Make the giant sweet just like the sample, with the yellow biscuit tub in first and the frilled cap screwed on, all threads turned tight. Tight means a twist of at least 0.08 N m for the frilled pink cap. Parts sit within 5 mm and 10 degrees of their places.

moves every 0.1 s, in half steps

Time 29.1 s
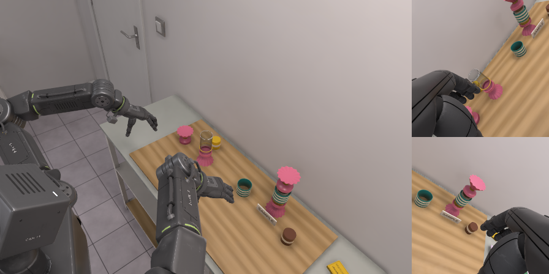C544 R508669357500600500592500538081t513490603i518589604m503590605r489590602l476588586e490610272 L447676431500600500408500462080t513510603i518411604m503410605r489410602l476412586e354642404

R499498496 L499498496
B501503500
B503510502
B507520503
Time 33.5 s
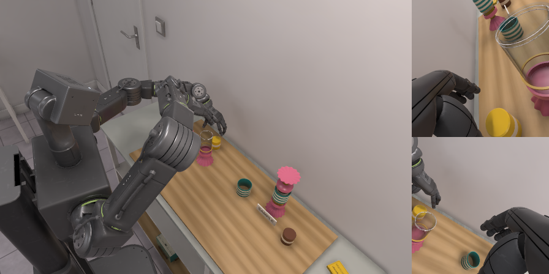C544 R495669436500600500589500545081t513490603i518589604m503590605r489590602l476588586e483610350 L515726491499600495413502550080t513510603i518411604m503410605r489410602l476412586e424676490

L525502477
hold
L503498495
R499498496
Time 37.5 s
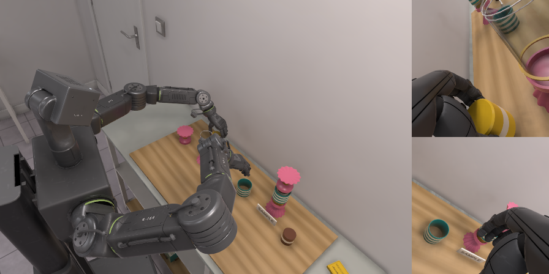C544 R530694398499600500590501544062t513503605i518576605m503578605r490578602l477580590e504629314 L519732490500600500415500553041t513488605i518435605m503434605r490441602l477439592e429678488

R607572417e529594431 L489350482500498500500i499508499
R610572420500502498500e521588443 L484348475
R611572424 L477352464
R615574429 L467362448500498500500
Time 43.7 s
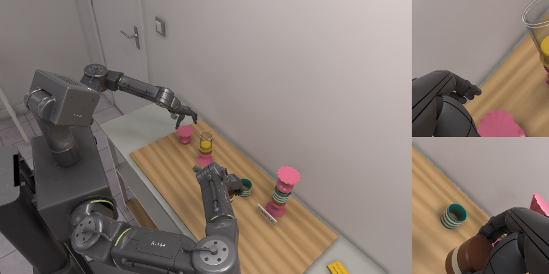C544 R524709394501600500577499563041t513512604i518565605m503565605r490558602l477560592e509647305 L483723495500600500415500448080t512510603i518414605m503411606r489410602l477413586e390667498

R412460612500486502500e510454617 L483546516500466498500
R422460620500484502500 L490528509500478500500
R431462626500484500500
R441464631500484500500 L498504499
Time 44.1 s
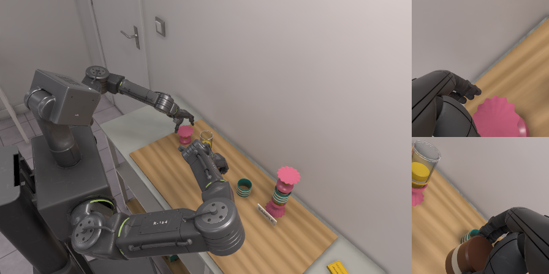C544 R512704410500600499573500568041t513512604i518565605m503565605r490558602l477560592e510640324 L481729497500600500423500436080t512510603i518414605m503411606r489410602l477413586e390668498

R450466633500484500500e484484631
R461468639502484500500e479490626
R472472640502484501500e473498626
R483474642502486500500
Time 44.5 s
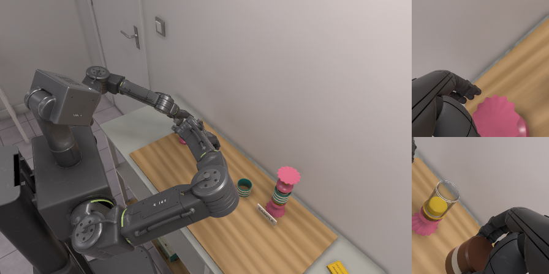C544 R505699431500600499567501574041t513512604i518565605m503565605r490558602l477560592e507638344 L481730497500600500424500435080t512510603i518414605m503411606r489410602l477413586e391669498

R493478644502486500500
R504484643502486500500
R511490639504486499500
R514500616504488499500e465562601
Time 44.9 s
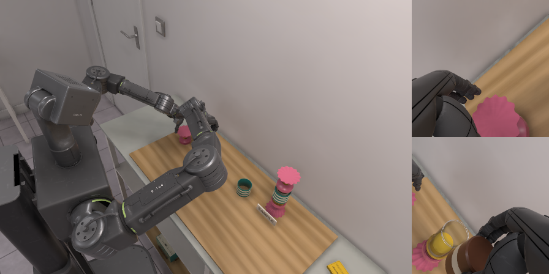C544 R504695457500600498560502580041t513512604i518565605m503565605r490558602l477560592e502642363 L481730497500600500424500435080t512510603i518414605m503411606r489410602l477413586e391669498

R515508589504490499500e473566576
R512510551e485554549
R510508522
hold
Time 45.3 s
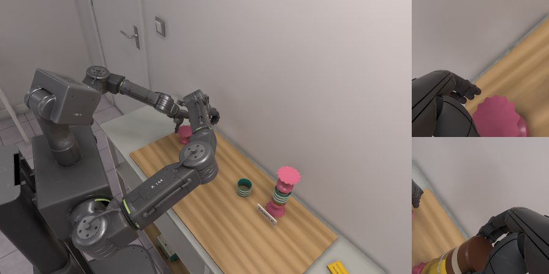C544 R506697468500600499557501582041t513512604i518565605m503565605r490558602l477560592e498650373 L481730497500600500424500435080t512510603i518413605m503411606r489410602l477413586e391669498

hold
hold
hold
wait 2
R502498493
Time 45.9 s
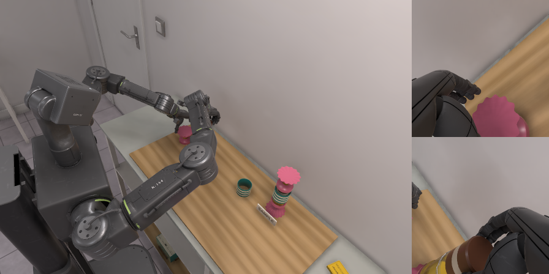C544 R506697469500600500557500582041t513512604i518565605m503565605r490558602l477560592e498651373 L481729497500600500424500435080t512510603i518413605m503411606r489410602l477413586e391669498

hold
hold
hold
hold
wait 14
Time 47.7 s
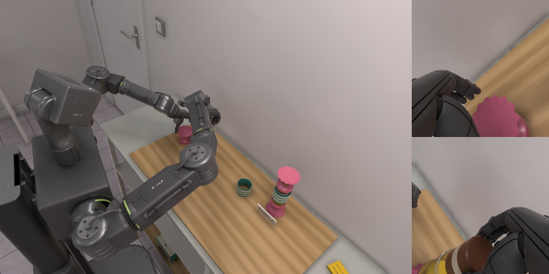C544 R507697468500600500557500582041t513512604i518565605m503565605r490558602l477560592e499651372 L481729497500600500424500435080t512510603i518412605m503411606r489410602l477413586e391669498

R499512496500500498500i499492499m501494498e502518501 L502510501
R499526496e506534501 L505520505
R499542496e509548502 L505534505
R499550496e509558504 L505538505
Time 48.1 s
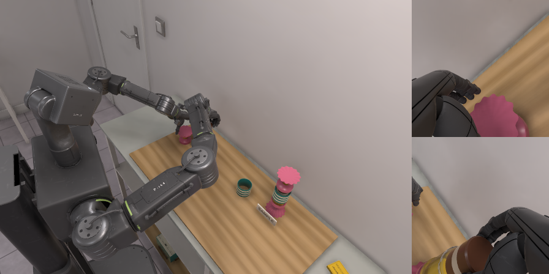C544 R507701468501600500557500582041t513511604i518564605m504565605r490558602l477560592e500654373 L482733498500600500424500435080t512510603i518412605m503411606r489410602l477413586e392669498

R499550496e507552502 L502536501
R499546496e505550503 L500528500
R497530497 L500518498
R497516497 L499508496
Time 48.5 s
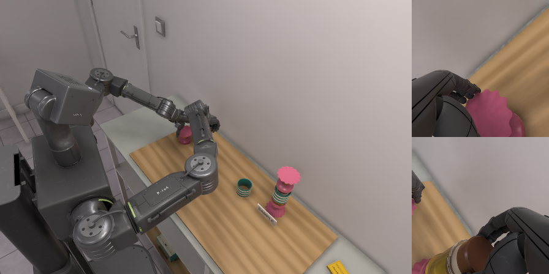C544 R507708468501600500557500582041t513511604i518564605m504565605r490558602l477560592e501661373 L482737499500600500424500435080t512510603i518412605m503411606r489410602l477413586e393671498

hold
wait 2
R499498496
hold
hold
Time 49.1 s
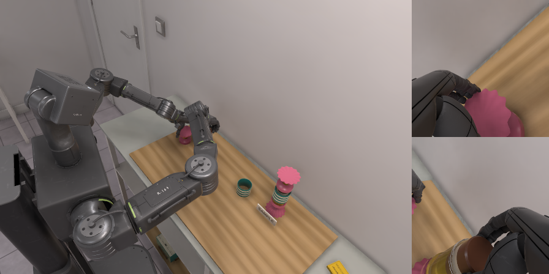C544 R507708468501600500557500582041t513511604i518564605m504565605r490558602l477560592e501662373 L482738498500600500424500435080t512510603i518412605m503411606r489410602l477413586e393671498

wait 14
Rt500509499i500496499m500497499
Rt500502500i500499500m500499500
Rt500499500i500501500m500501500r500501500l500501500
R499496496t500498500i500501500m500501500r500502500l500502500
R499492496t500498500i500502500m500502500r500503500l500503500
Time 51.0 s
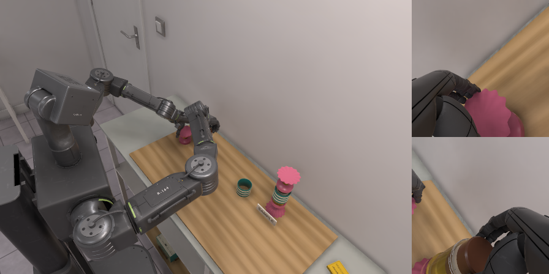C544 R507708468501600500557500582045t513509604i518566605m504566605r490559602l477561592e501662373 L482738498500600500424500435080t512510603i518412605m503411606r489410602l477413586e393671498

R501488496t500498500i500503500m500503500r500503500l500503500
R507482488t500494500i500507500m500507500r500509500l500510500
R521478474t500490500i500512500m500512500r500519500l500515499
R545490446500498500500t500486500i500513500m500515500r500519500l500517497
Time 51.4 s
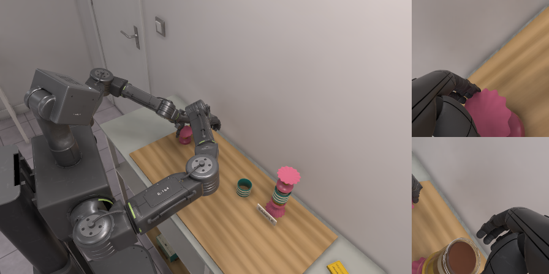C544 R508706467501600500557500582057t513504604i518573605m504573605r490569603l477572592e502661371 L482738498500600500424500435080t512510603i518412605m503411606r489410602l477413586e393671498

R570508422t500490500r500515499
R585530401500496500500i500506500r500508499l500507497
R594542393e549528398
R595552391r500502500e543530395
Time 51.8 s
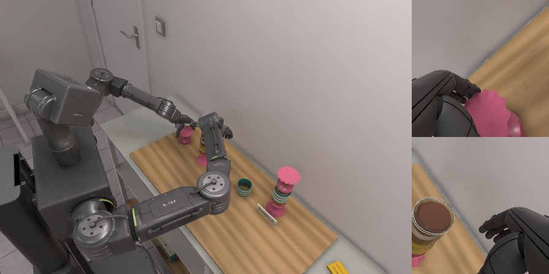C544 R521710452501600500555500583078t513493604i518584605m504584605r490585602l477584588e509664358 L483738498500600500424500435080t512510603i518412605m503411606r489410602l477413586e393671498

R595556391500498502500e535532399
R594562393e528532405
R594566393499496502500
R590574396
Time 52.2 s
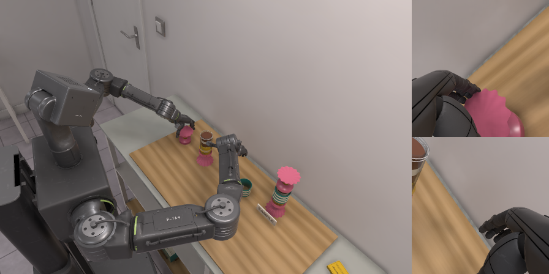C544 R534718438500600500554500584078t513493604i518584605m504584605r489585602l477584588e514669343 L482738498500600500424500435080t512510603i518412605m503411606r489410602l477413586e393671498

R584578404500496500500
R568576422
R548568443
R525546467
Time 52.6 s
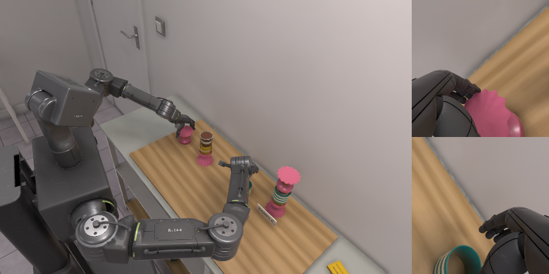C544 R546731425500600500553500585078t513493604i518584605m504584605r489585602l477584588e515675333 L482738498500600500424500435080t512510603i518412605m503411606r489410602l477413586e393672498

hold
R502510493
hold
hold
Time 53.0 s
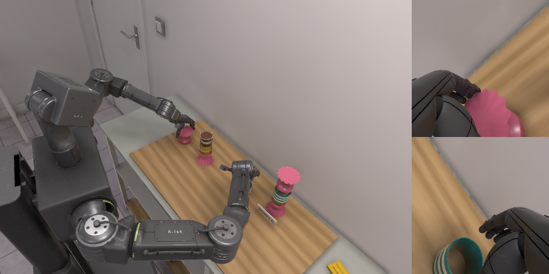C544 R547734423500600500553500585078t513493604i518584605m504584605r489585602l477584588e515677332 L482738498500600500424500435080t512510603i518412605m503411606r489410602l477413586e393672498

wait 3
R498498499
R496498499
hold
hold
R498498499
hold
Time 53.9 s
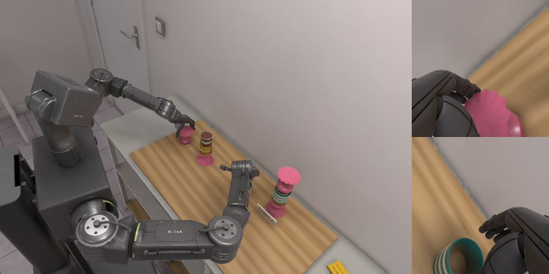C544 R547734424500600500553500585078t513493604i518584605m504584605r489585602l477584588e515677332 L482738498500600500424500435080t512510603i518412605m503411606r489410602l477413586e393672498

hold
R500498498
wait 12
R500510500
R503524503
R503538503
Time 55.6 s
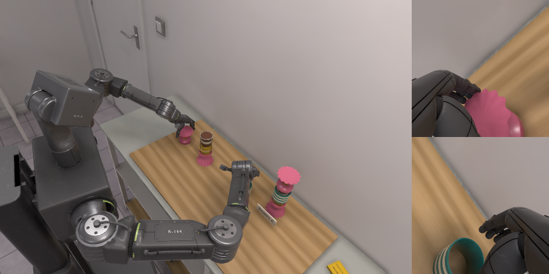C544 R547735424500600500553500585078t513493604i518584605m504584605r489585602l477584588e515678332 L482738498500600500424500435080t512510603i518412605m503411606r489410602l477413586e393672498

R503546503e496516519
R502544500e496518515
R500534500
R500522498
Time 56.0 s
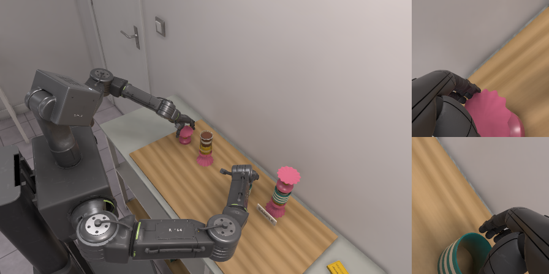C544 R548741425500600500553500585078t513493604i518584605m504584605r489585602l477584588e514680334 L482738498500600500424500435080t512510603i518412605m503411606r489410602l477413586e393671498

hold
hold
hold
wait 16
R498498499500498500500t500501500i500499500m500499500r500498500l500499500
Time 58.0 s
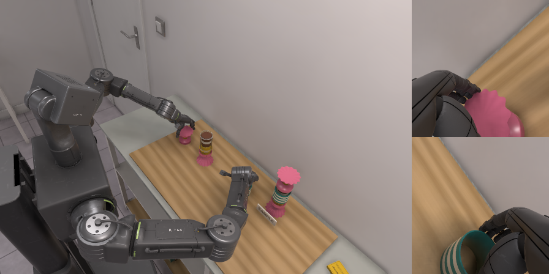C544 R548743425500600500553500585078t513494604i518584605m504584605r489585602l477584588e514681335 L482738498500600500424500435080t512510603i518412605m503411606r489410602l477413586e393671498

R498500499t500507500i500493500m500493500r500493500l500495502
Rt500512500i500488500m500488500r500487500l500492504
R498500499500500500500t500511500i500489500m500488500r500487500
Rt500511500i500490500m500489500r500489500l500490502
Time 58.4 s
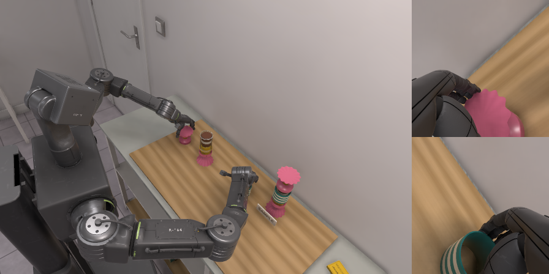C544 R548743425500600500552500585058t513503605i518574605m504574605r490573602l476577591e514681335 L482738498500600500424500435080t512510603i518412605m503411606r489410602l477413586e393671498

Rt500501500i499500500m499500500r500495500
R499496496t500506500i500499500
R499492496t500511500i500497500m500500499
R498474499t500513500i500494500m501497500
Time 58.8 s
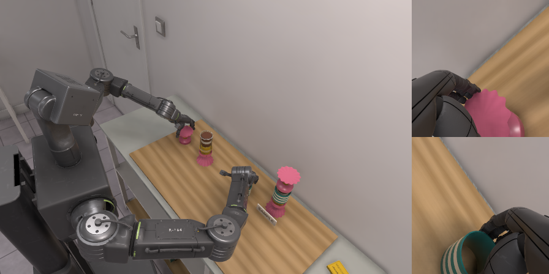C544 R548743425500600500552500585056t513505605i518573605m503574605r490569602l476570592e514681335 L482738498500600500424500435080t512510603i518412605m503411606r489410602l477413586e393671498

R493450504m501496500
R479416517500498500500t500512500i500492500m500494500r500498500l500499500
R465392533500496500500
R450378547e502442533
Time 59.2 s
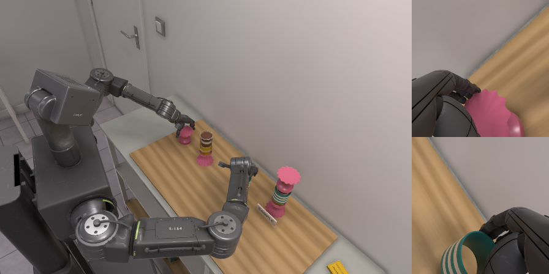C544 R545731428500600500551500586055t513505605i518572606m503573605r489568602l476569592e515677335 L482738498500600500424500435080t512510603i518412605m503411606r489410602l477413586e393671498

R440376558500494500500t500512499r500498500e498436542 Le504498501
R433378565
R427384571500494500500
R422390576500494500500
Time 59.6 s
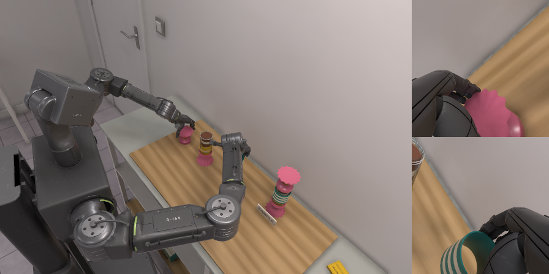C544 R535712438500600500549500587055t513505604i518572606m503573605r489568602l476569592e514667342 L482738498500600500424500435080t512510603i518412605m503411606r489410602l477413586e393671498

R415398582500494500500
R410412588500494500500e469450586
R405426593
R400446598500494500500
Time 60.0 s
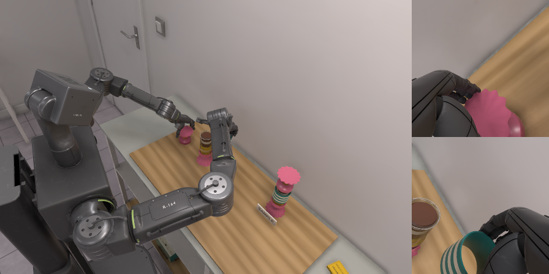C544 R521699453500600499547500588055t513505604i518572606m503573605r489568602l476569592e510659354 L482738498500600500424500435080t512510603i518412605m503411606r489410602l477413586e393671498

R398466599
R410486588502494500500
R428500569502496500500
R455506542
